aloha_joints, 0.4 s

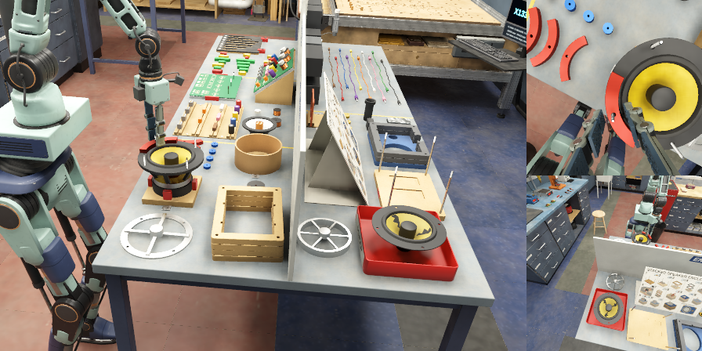R joints -1 10 11 137 -4 33 -32, 339 62 156, 1 0 -100, 73 -69 0, 34. Torso joints 437. Base. Camera 757 -1196 831, -6 85 -53, 99 10 4
[-0.023, 0.171, 0.187, 2.396, -0.061, 0.573, -0.553, 0.25, 0.437, 0.000, 0.000, 0.000]

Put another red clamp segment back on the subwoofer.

[-0.018, 0.139, 0.190, 2.388, -0.049, 0.612, -0.565, 0.25, 0.437, 0.000, 0.000, 0.000]
